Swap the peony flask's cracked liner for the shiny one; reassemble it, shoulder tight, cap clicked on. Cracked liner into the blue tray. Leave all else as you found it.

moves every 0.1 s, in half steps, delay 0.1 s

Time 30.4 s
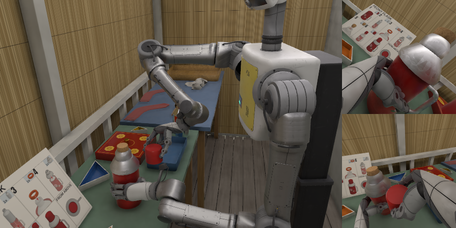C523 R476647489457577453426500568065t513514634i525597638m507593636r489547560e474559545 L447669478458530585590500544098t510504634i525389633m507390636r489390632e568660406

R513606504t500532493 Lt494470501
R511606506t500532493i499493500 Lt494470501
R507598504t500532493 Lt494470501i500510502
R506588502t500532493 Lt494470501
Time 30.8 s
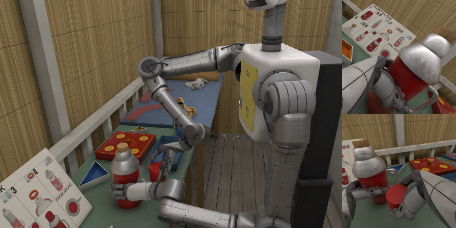C523 R477670490457578454427500568064t513514634i525595638m507593636r489547560e475577540 L447669478458531585590500544098t510504634i525389633m507390636r489390632e568660407

R506570502t500533493i500497501 Lt494470501
R504548501t500533493i500498501 Lt493470501
R502526501t500532493 Lt493470501
R502510501t500532493i500494500 Lt493470501
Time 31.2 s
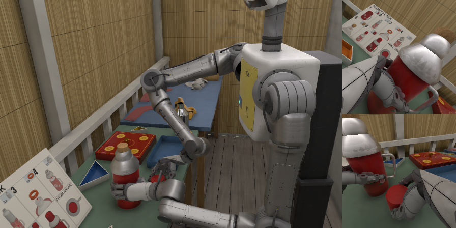C523 R477681490458578454427500568065t513514634i526598638m507593636r489547560e477586540 L447669478458531585590500544098t510504634i525389633m507390636r489390632e568660407

Rt500532493 Lt493470501
Rt500532493 Lt493470501r501509501
Rt500532493i500497501 Lt493470501i501510502
Rt499518498i500499501m499486498 Lt492470501
R502498501t500502500i500499500m500498500 Lt492470501
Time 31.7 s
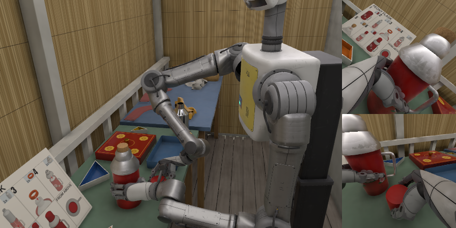C523 R477682490458578454427500568066t513514634i526598638m507593636r489547560e477587540 L447669478458530585590500544098t510504634i525390633m507390636r490390631e568660407

Rt500500499i500498500m500501500 Lt492470501
Rt500501500 Lt492470501
Rt500501500i500501500m500501500 Lt492470501
Rt500501500m500501500 Lt492470501
R502488501t500497500i500502500m500505500 Lt492470501
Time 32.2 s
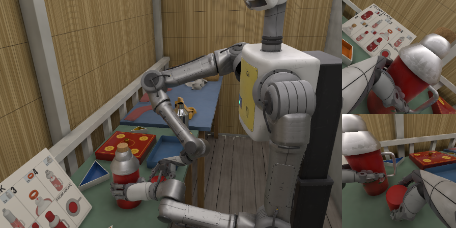C523 R477682490458578454427500568069t512511634i526598638m507596636r489547560e477587540 L447669478458530585590500544098t510504634i525390633m507390636r490390631e568660407

R502464501t499491500i499508499m500507500r500498505 Lt492470501r500510502
R502444501503506499500t498486500i499511498m500508500r500497507e491454489 Lt492470501
R503432499503520497500i500509498m500504500r500497507e487436462 Lt491470501
R502426494504540493500t499495500i500506498r500499505e489426439 Lt491470501r500509501
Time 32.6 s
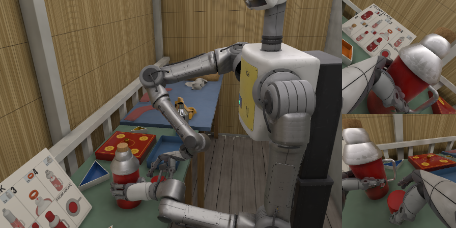C523 R477673491457579456429500570089t510500634i525607637m507604636r489544566e476581539 L447669478458531585590500544098t510504634i525390633m507390636r490390632e568660406

R501422490508562488500i500503499r500500504e492416423 Lt491470501
R499420489510578484500t500501500i500503499e499424432 Lt491470501
R497418489508584482500e500426456 Lt491470501
R495418490506584481500e503426473 Lt491470501
